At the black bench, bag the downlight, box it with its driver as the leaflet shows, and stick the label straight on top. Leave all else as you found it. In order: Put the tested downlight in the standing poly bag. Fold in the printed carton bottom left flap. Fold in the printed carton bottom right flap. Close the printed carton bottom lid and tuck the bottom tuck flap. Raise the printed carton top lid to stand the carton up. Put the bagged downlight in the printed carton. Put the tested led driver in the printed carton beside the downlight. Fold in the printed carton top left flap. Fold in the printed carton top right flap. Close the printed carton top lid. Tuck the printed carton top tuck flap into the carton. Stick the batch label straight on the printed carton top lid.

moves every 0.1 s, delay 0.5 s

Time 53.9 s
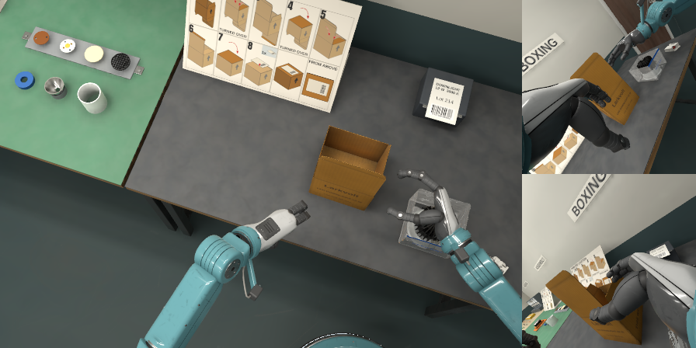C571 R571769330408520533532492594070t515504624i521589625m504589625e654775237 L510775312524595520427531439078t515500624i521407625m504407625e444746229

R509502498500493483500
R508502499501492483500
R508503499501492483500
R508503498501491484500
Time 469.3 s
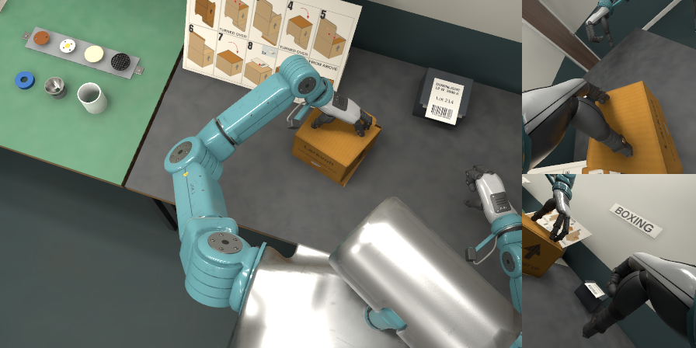C571 R612778342487576563485436575034t515483621i519531588m505533587e633769224 L543783374501600501400501509096t515509624i521397625m505398625e462751339

L511503500500485501500
L511503500499485501500
L511503500499484501500
L511503500500484500500
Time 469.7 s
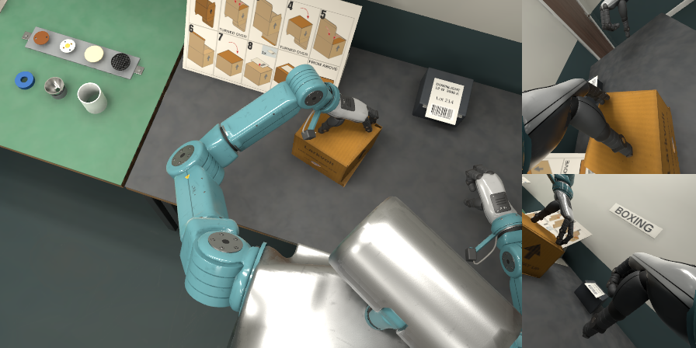C571 R612778342487576563485436575034t515483621i519531588m505533587e633769224 L547783374501600501401501487096t515509624i521397625m504398625e463754338

L511501499500485500500m501500500
L510501499500487500500t502499500i500499500
L509501500501489500500t502496501i500501500m501502500
L507501500501491500500t501491502i500505501m500504500
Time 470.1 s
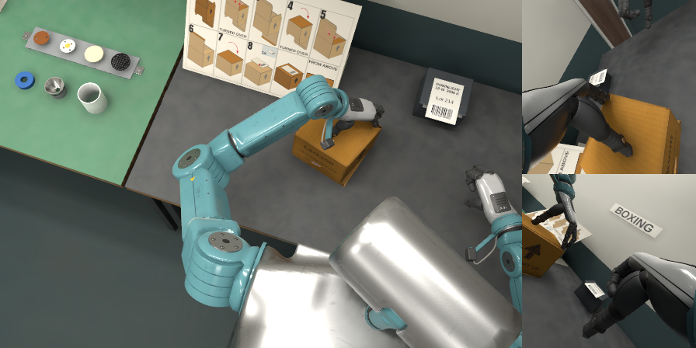C571 R612778342487577563485436575034t515483621i519531588m505533587e633769224 L552784374500600500406500465096t514510624i521397625m503397625e467756337

L505501500500493500500
L503501500500496500500m500503500
L501502500500498500500t501496501
Lt501498501i500498499
